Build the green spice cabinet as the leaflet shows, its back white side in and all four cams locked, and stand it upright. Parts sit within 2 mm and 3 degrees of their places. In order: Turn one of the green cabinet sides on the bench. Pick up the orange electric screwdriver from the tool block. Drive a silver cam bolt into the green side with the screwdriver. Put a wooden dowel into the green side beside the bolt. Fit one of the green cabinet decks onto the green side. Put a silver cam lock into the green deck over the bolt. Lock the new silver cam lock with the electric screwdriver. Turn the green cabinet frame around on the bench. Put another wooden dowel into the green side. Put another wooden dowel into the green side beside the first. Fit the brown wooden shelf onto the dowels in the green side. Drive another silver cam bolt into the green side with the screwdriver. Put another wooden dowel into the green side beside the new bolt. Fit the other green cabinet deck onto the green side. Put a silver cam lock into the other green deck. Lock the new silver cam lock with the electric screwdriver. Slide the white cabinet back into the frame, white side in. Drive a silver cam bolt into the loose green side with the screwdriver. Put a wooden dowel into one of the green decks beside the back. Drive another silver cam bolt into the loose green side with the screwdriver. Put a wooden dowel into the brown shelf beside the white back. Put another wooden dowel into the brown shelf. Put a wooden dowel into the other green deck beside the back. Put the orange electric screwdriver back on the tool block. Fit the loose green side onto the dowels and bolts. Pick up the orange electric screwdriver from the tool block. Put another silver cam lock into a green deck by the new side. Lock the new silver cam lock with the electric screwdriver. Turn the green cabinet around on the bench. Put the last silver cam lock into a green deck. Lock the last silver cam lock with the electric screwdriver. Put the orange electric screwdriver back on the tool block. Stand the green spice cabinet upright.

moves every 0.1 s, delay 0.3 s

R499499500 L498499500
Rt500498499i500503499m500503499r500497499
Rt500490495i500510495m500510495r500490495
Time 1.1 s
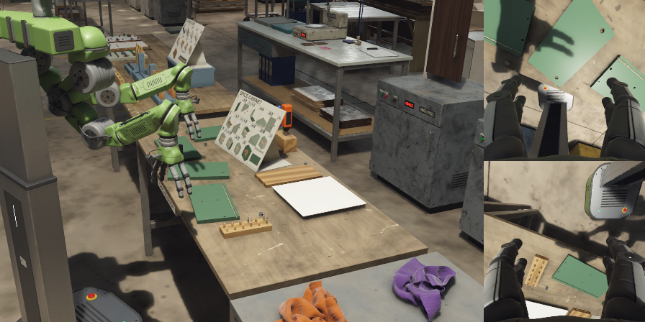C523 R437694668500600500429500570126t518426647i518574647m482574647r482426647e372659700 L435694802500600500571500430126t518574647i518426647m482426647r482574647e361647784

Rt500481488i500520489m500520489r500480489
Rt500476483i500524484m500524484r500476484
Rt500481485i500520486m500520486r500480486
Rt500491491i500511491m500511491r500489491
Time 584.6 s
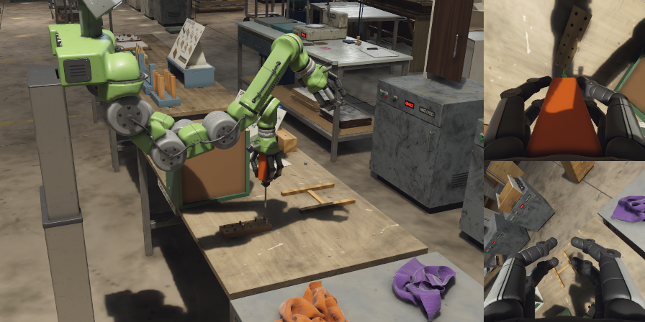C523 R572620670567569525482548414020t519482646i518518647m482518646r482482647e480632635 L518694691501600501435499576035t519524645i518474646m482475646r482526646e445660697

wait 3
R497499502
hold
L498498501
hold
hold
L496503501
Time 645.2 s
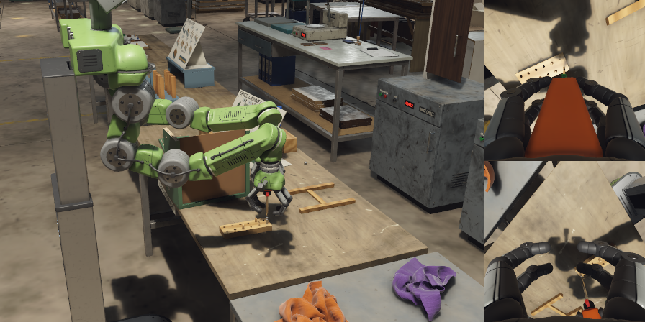C523 R518703638500600500406500535036t518474631i518526630m482526631r482474631e444664636 L519700684501600499600499492035t520524645i518473646m482475645r482526646e444643708

L498501501i497544477m497543476r497457477
Li497544477m497543476r497457477
Li497544477m497543476r497457477
Li497544477m497543476r497457477
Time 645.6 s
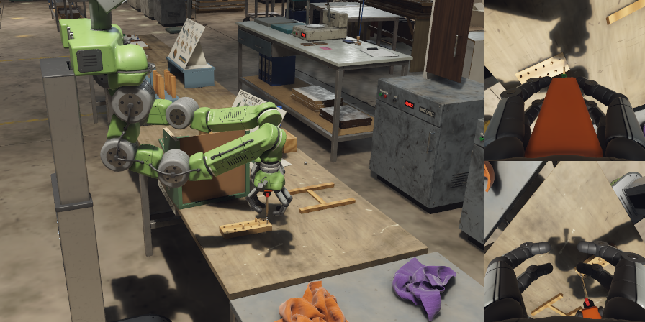C523 R518703638500600500406500535036t518474631i518526630m482526631r482474631e445664636 L519701684501600499600499492035t520524645i518473646m482475645r482526646e444643708

L498502501i497544477m497543476r497457477
Li497544477m497543476r497457477
Li497544477m497543476r497457477
Li497544477m497543476r497457477
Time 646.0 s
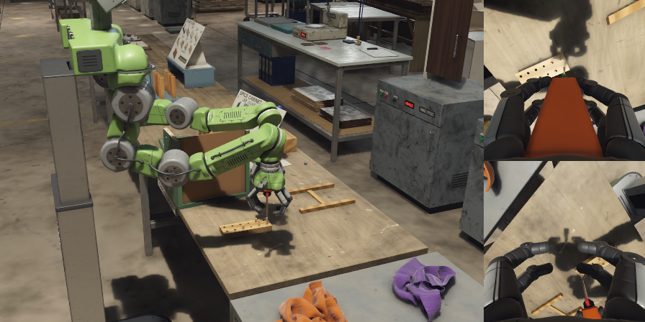C523 R518703638500600500406500535036t518474631i518526630m482526631r482474631e444664636 L519701684501600499600499492035t520524645i518473646m482475645r482526646e444643708

Li497544477m497543476r497457477
Li497544477m497543476r497457477
Li497544477m497543476r497457477
Li497544477m497543476r497457477
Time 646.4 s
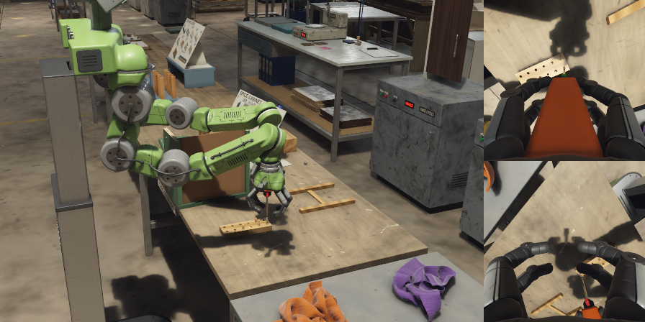C523 R518703638500600500406500535036t518474631i518526630m482526631r482474631e445664636 L519701684501600499600499492035t520524645i518473646m482476645r482526646e444643708

Li497544477m497543476r497457477
Li497544477m497543476r497457477
L498500501i497544477m497543476r497457477
L498497501501500500500i497544477m497543476r497457477
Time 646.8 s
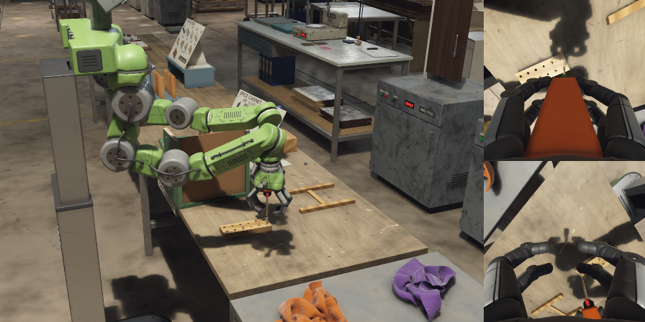C523 R518703638500600500406500535036t518474631i518526630m482526631r482474631e445664636 L519701684501600499600499492035t520524645i518473646m482476645r482526646e444643708

L498493501i497544477m497543476r497457477
L498489500i497544477m497543476r497457477
R498499500 L498485500i497544477m497543476r497457477
L498480500500500500500i497544477m497543476r497457477
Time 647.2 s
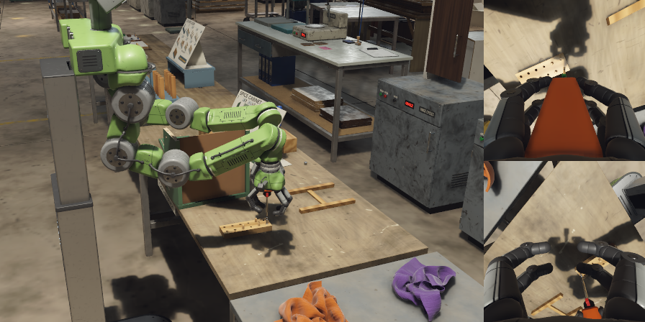C523 R518703638500600500406500535036t518474631i518526630m482526631r482474631e445664636 L519701684501600499600499492035t520524645i518473646m482475646r482526646e444643708

L498477500i497544477m497543476r497457477
L498481500i497544477m497543476r497457477
L498487500i497544477m497543476r497457477
Li497544477m497543476r497457477
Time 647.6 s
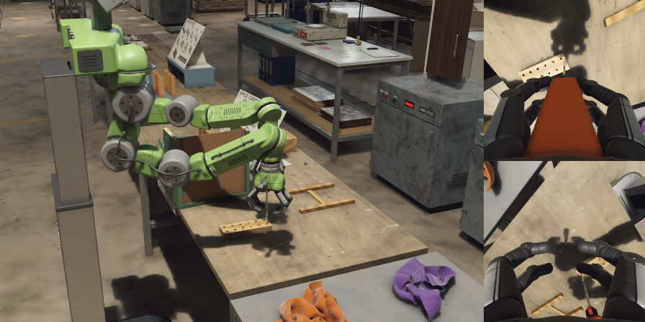C523 R518703638500600500406500535036t518474631i518526630m482526631r482474631e444664636 L518695684501600500600499492035t520524645i518473646m482475646r482526646e444640708

Li497544477m497543476r497457477
Li497544477m497543476r497457477
Li497544477m497543476r497457477
Lt500470486i497544477m497543476r497457477
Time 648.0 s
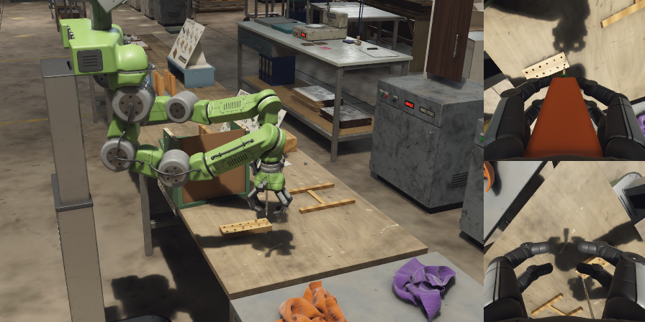C523 R518703638500600500406500535036t518474631i518526630m482526631r482474631e444664636 L518690683501600500600499492035t520524645i518473646m482475646r482526646e444637708

Li497544477m497543476r497457477
Li497544477m497543476r497457477
Li497544477m497543476r497457478
Li497544477m497543476r497457478
Li497544477m497542476r497457478
